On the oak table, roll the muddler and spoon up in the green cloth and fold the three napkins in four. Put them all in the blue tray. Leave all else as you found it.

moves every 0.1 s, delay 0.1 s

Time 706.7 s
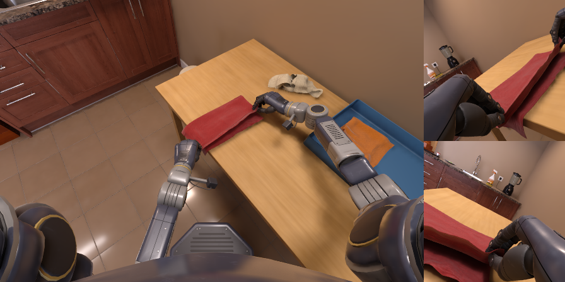C560 R548657380453584528451449571000t514548621i522555625m504554625r487549621l473551609e595611274 L487657331521584550504550414000t518456625i522447626m505457624r487453622l472451610e460621207 E500560

Le486505504
Le486505504
Le485505505
Le483504506
Le482504507
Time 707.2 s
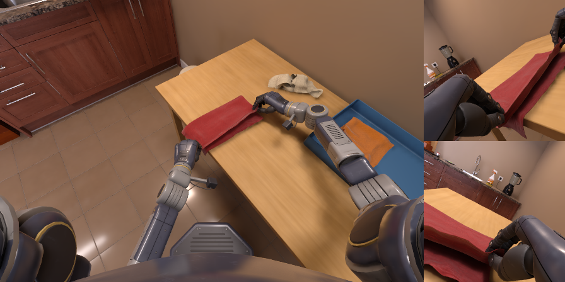C560 R548657380453584528451449571000t514548621i522555625m504554625r487549621l473551609e595611274 L487657331521584550503550414000t518456625i522447626m505457624r487453622l472451610e452623209 E500560

Le482504507
Le482504508
L497500500e483504508
R502500498 L498503499500499501500e491502504
R503502497501500500500 L499506497501498501500e501499499
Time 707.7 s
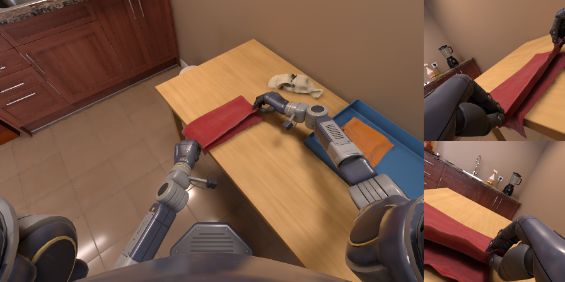C560 R548657380453584528451449571000t514548621i522555625m504554625r487549621l473551609e595611274 L487657331521584550503550414000t518456625i522447626m505457624r487453622l472451610e443624212 E500560

R504503495 L501509495501498501500
R504504495502500500500 L502511493501498501500
R504503496 L502510494502498501500
R503502496 L501508496501498501500
R502501498 L499506497
